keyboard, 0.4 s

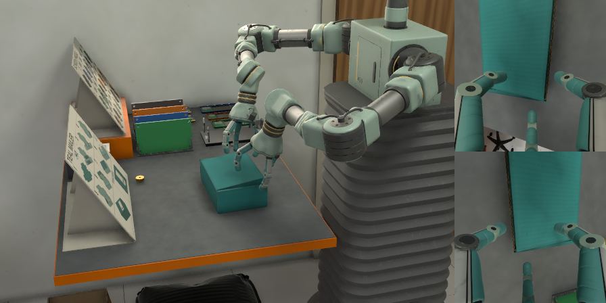R 14 786 1788, -18 94 -30, -95 -8 30, 93, tips 0 -53 147, 46 26 147, -53 24 146. L 60 786 1611, -30 94 17, 68 9 72, 92, tips 0 53 147, 45 -26 147, -51 -25 146. Base. Camera 887, -1 40 91, 100 3 0

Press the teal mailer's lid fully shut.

R> a1 x2 middle 2 4 0 L> a1 x2 middle 1 -2 0
